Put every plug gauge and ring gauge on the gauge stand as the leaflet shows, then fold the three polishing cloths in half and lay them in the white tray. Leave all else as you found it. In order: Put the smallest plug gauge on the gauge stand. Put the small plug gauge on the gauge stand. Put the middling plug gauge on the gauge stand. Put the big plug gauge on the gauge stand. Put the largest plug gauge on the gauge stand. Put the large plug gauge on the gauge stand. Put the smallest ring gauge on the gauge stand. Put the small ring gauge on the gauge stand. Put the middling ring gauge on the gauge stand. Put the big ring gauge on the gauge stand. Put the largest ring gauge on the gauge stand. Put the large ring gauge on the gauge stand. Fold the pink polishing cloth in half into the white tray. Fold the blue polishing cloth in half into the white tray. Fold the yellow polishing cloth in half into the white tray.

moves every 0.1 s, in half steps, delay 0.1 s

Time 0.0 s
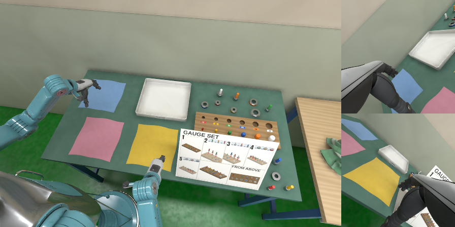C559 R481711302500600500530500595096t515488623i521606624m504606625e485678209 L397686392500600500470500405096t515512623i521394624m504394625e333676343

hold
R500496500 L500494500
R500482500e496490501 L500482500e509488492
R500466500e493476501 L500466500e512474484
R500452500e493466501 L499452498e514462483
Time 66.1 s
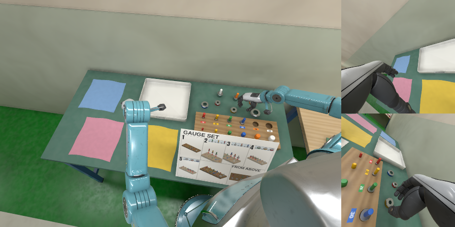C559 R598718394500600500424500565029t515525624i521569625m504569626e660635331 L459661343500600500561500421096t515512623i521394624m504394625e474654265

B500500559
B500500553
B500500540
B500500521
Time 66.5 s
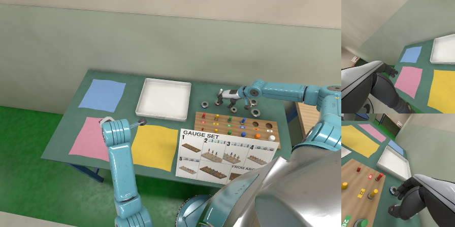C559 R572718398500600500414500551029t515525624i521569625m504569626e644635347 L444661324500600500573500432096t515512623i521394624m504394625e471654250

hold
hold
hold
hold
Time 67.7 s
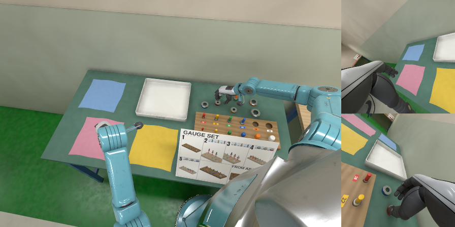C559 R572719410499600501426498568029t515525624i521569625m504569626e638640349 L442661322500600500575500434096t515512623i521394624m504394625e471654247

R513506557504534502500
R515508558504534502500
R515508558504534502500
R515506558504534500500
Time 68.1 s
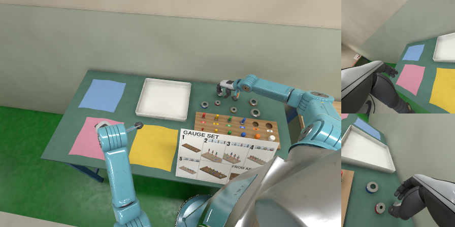C559 R575721422498600504446496584029t515525624i521569625m504569626e632648348 L442661322500600500575500434096t515512623i521394624m504394625e471654247

R513506557503534499500
R512508550502532501500
R509512542504528502500
R507516532504522500500
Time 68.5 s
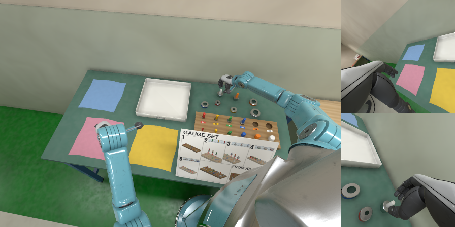C559 R577723433499600506467494594029t515525624i521569625m504569626e624653349 L442661322500600500575500434096t515512623i521394624m504394625e471654247

R505520522503514499500
R502530514
R503538508500502500500
R501542503
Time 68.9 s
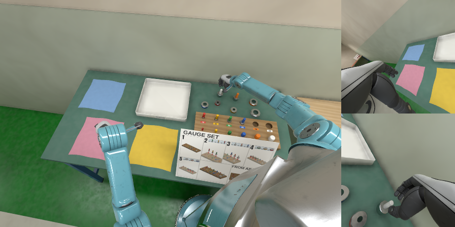C559 R578728436499600506473494596029t515525624i521569625m504569626e618655350 L442661322500600500575500434096t515512623i521394624m504394625e471654247

R502540501
R500532500
R499522502
R500512500
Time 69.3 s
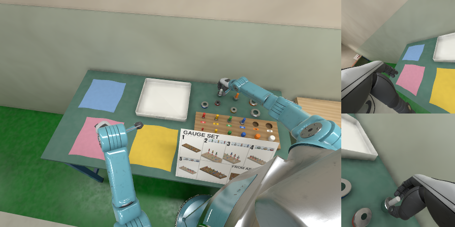C559 R578736436499600506473494596029t515525624i521569625m504569626e611658350 L442661322500600500575500434096t515512623i521394624m504394625e471654247

hold
hold
hold
R497500501t500502500i500499500m500499500
Rt500508499i500496499m500497499
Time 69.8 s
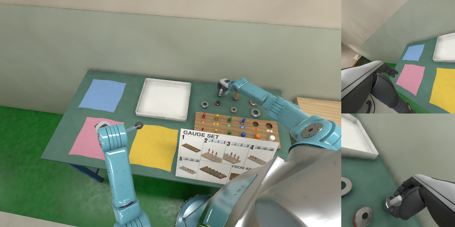C559 R578736436499600506473494596029t515525624i521569625m504569626e611658350 L442661322500600500575500434096t515512623i521394624m504394625e471654247

R497500501t500505500i500495500m500494500
Rt500504500
Rt500502500i500497500m500495500
Rt500503500i500496500m500495500
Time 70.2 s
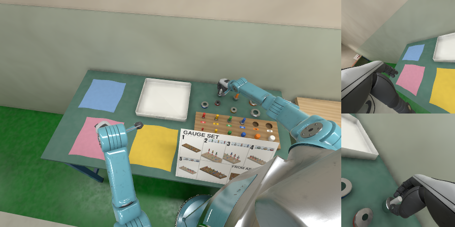C559 R578736437499600506473494596018t516530624i521564625m504564626e610658350 L442661322500600500575500434096t515512623i521394624m504394625e471654247

Ri500496500m500495500
Rt499503500i500496500m500495500
Rt499503500i500496500m500494500
Rt500503500i500495500m500499499
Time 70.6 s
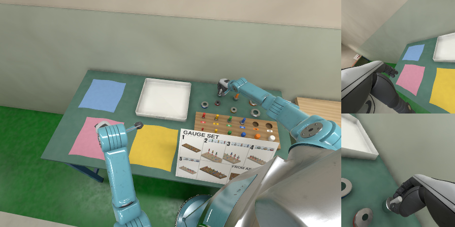C559 R578736437499600506473494596010t515534624i521560625m504558626e610658350 L442661322500600500575500434096t515512623i521394624m504394625e471654247

Rt500503500i500499500m500501499
Rt500504499i500497499m500497499
Rt501510496i500493497m501493498
Rt501512495i500490496m501492497
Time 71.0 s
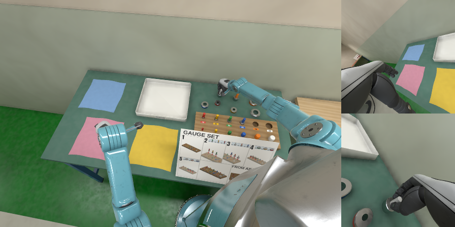C559 R578736437499600506473494596007t515536624i521559626m504557625e610658350 L442661322500600500575500434096t515512623i521394624m504394625e471654247

Rm500494498
Rt501512496m500494498
hold
hold
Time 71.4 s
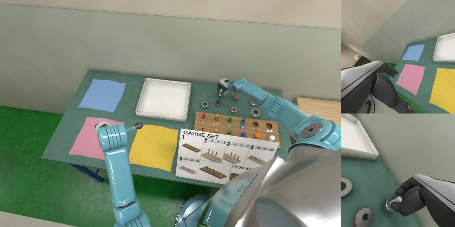C559 R578736437499600506473494596005t515536623i522557625m504555625e610658350 L442661322500600500575500434096t515512623i521394624m504394625e471654247

R500482500
R500462500
R501444503t501513496
R503434499i498491497
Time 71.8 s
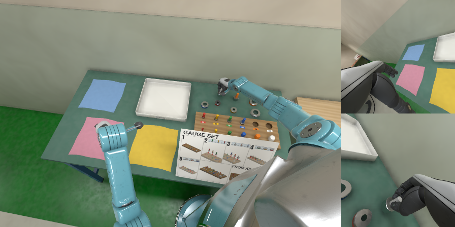C559 R578731437499600506473494596004t516536623i522557625m504555626e615656350 L442661322500600500575500434096t515512623i521394624m504394625e471654247

R504434495500498500500t501515495i498490497m501494497
R508444488500494500500t502517494i499489496m501493497
R513462482500484500500t502518493i499488495m501493496
R515478476500474500500t501519493i499487495m500492496
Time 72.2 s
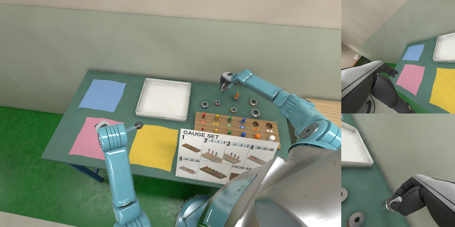C559 R579719435499600507470493595004t516537624i522557625m504555626e626651350 L442661322500600500575500434096t515512623i521394624m504394625e471654247

R520490472499468502500
R524496467499464502500
R527500466500462500500
R528500464500464500500
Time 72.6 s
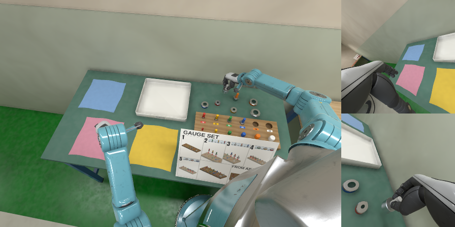C559 R584717429497600506448493585003t516537624i521557625m503555625e635643349 L442661322500600500575500434096t515512623i521394624m504394625e471654247

R528498464500464500500
R528498462498464499500
R530498463498464499500
R533500462499464502500
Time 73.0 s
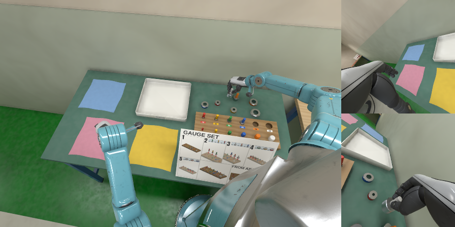C559 R590717421497600505427494568003t516537624i521557625m503555625e642638347 L442661322500600500575500434096t515512623i521394624m504394625e471654247

R536500460499464502500
R543502456500466500500
R557502445500470500500e535500463
R570504435500476500500e542498451
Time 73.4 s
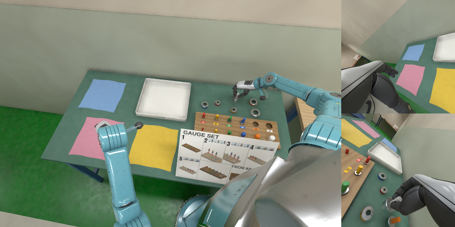C559 R598718412494600504413493548003t516537624i521557625m503555625e648640340 L442661322500600500575500434096t515512623i521394624m504394625e471654247

R576504432500478500500e542498447
R579504435500480500500e536500446
R578504437500482500500e532498449
R578506437498482499500
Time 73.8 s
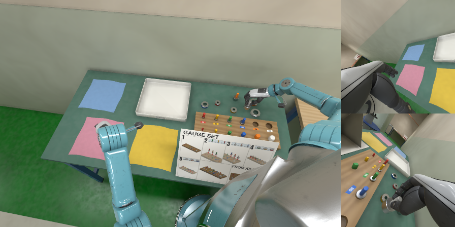C559 R612719399494600504407493535003t516537624i521557625m503555625e654640331 L442661322500600500575500434096t515512623i521394624m504394625e471654247

R579506435499480497500
R579504435500482500500
R575506438500484500500
R569510442498486499500
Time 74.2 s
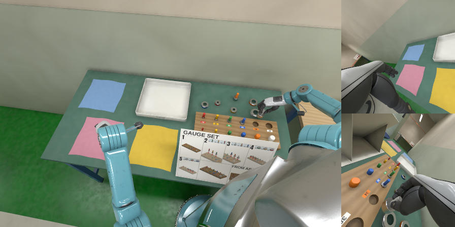C559 R631720384493600503403493521003t516537624i521557625m503555625e660641318 L442661322500600500575500434096t515512623i521394624m504394625e471654247

R552520454e502516472
R535528468
R516530485
R504524495
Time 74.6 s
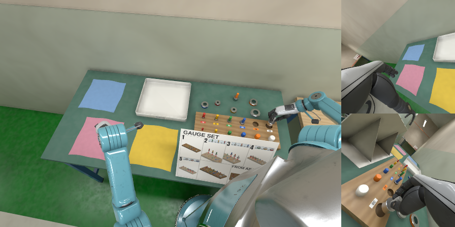C559 R641725375493600502402493516003t516537624i521557625m503555625e660644313 L442661322500600500575500434096t515512623i521394624m504394625e471654247

R498512499
hold
R500500500
hold
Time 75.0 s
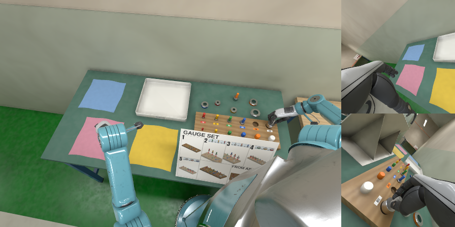C559 R641727375493600502402493516003t516537624i521557625m503555625e659645314 L442661322500600500575500434096t515512623i521394624m504394625e471654247

hold
R500500500501500503500
R500502500503500503500
R501504498
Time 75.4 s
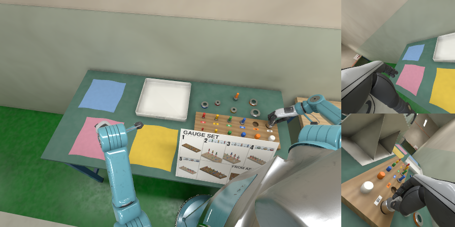C559 R641728375492600502402492516003t516537624i521557625m503555625e658646314 L442661322500600500575500434096t515512623i521394624m504394625e471654247

R500504500
R500506500t500518493i499486494
R500508500
R502510501
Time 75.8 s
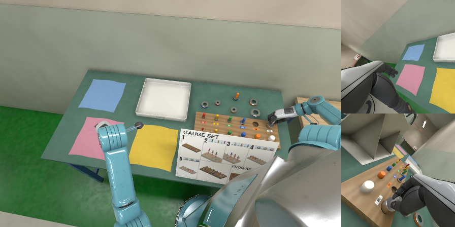C559 R641729375492600503402491516003t515537624i522556625m503555625e658647314 L442661322500600500575500434096t515512623i521394624m504394625e471654247

R502512501
R499512502
R498510499
R500508500
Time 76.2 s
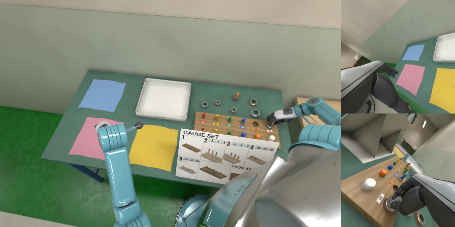C559 R641732375492600503402491516003t515537624i522556625m503555625e656649315 L442661322500600500575500434096t515512623i521394624m504394625e471654247

hold
R500500500
hold
hold
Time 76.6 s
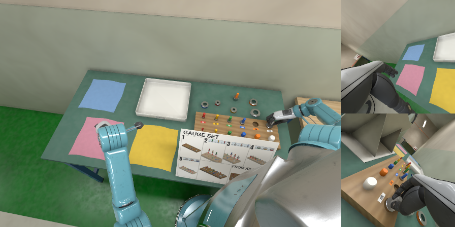C559 R641733375492600503402492516003t515537624i522556625m503555625e656650316 L442661322500600500575500434096t515512623i521394624m504394625e471654247

R500500500t501514495i498490496m501494497
Rt500505499i499497499m500498499
R500500500t500499500i500501500m500501500
Rt500499500i501501500m500501500
Rt500498500i501502500m500502500
Rt500498500i500502500m500502500
Rt500494500i500506500m500507500
